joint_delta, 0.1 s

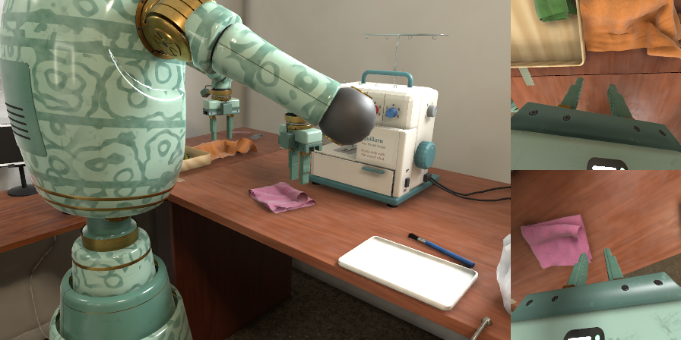R joints 47 55 -59 126 99 -117 113, 370 -249 94, 1 -2 -100, -21 -98 2, 30. L joints 97 37 -112 98 109 -80 -18, 484 188 100, -1 0 -100, 98 -21 -1, 46. Torso joints 316. Base. Camera -355 -870 416, 65 69 -31, 73 -68 0

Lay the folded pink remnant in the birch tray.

R499500500499500501499500 L498491502499499498489500 B500500500
